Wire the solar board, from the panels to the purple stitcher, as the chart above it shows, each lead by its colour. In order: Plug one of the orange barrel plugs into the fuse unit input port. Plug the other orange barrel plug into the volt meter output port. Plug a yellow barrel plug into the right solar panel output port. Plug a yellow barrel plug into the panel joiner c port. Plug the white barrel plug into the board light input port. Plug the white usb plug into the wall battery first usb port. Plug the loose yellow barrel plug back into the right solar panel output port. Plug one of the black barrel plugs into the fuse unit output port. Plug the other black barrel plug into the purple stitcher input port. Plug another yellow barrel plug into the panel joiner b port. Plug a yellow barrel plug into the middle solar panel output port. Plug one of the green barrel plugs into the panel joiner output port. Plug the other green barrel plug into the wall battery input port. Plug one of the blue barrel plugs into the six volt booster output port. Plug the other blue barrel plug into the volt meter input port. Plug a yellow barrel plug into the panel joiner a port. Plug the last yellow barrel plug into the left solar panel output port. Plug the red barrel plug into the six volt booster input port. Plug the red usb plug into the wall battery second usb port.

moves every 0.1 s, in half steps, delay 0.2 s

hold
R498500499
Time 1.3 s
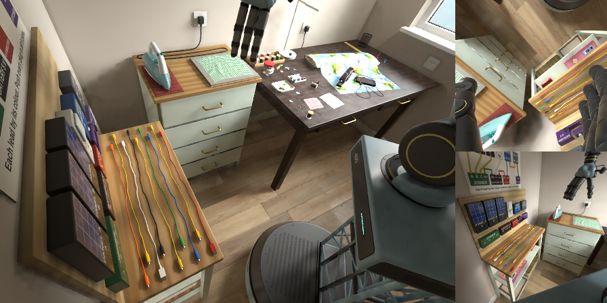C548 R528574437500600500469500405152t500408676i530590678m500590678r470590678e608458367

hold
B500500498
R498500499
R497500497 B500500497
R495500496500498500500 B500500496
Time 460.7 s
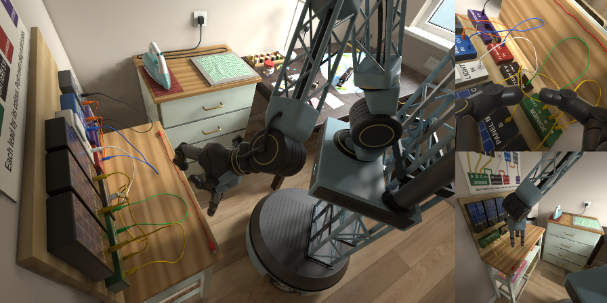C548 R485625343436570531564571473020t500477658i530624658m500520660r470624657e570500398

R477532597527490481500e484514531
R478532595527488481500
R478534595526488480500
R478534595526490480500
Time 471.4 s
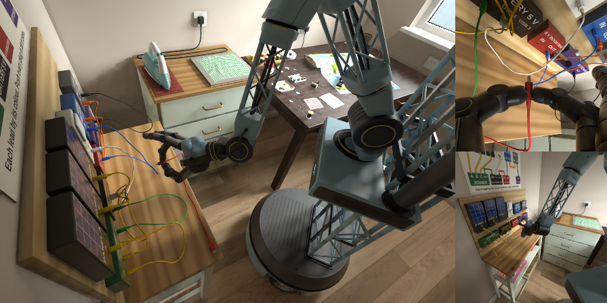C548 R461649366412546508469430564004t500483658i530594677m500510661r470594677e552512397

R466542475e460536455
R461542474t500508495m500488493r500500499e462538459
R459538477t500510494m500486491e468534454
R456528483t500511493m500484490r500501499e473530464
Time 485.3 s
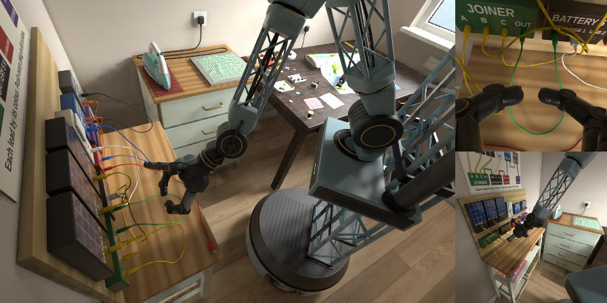C548 R470654332435570469454496589018t500478658i530622659m500520660r470625657e557508401

R509500492e497506516
Re498504509
hold
hold
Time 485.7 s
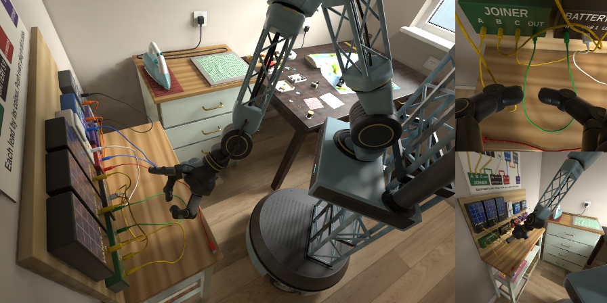C548 R473653329437570467453500588018t500478658i530622659m500520660r470625657e557509405

R503500500498502499500
R507500501497504495500e498504517
R513500501491506489500
R516502503488508484500e500508540
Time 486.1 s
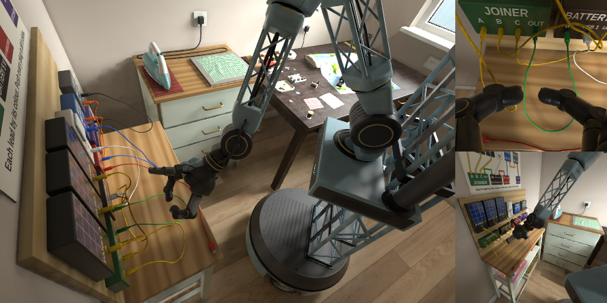C548 R473653329437570467454501589018t500478658i530622659m500520660r470625657e556510406

R520502501486510480500e502510544
R526502501481512476500e504510544
R527504502481514473500e507506538
R527504502482514471500e507500525
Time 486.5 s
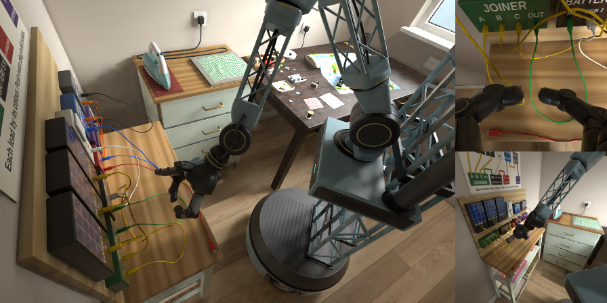C548 R477654329444575464462515591018t500478658i530622659m500520660r470625657e557511415

R526504501482514471500e511494509
R527504502482514471500e514490499
R527504502482514471500e515486489
R527504502484516470500e516482479
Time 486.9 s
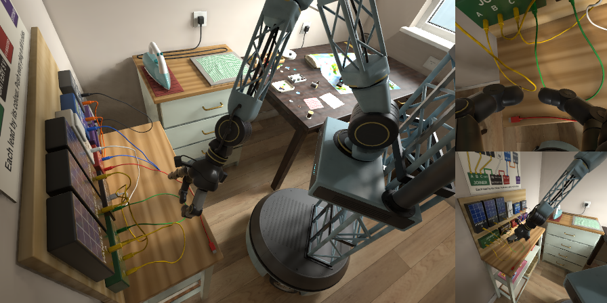C548 R484655330456580459477534591018t500478658i530622659m500520660r470625657e559511418

R527504502487516470500e513480469
R527504502487516470500e514480462
R528508501487516470500e510482455
R524510500487516470500e505486451
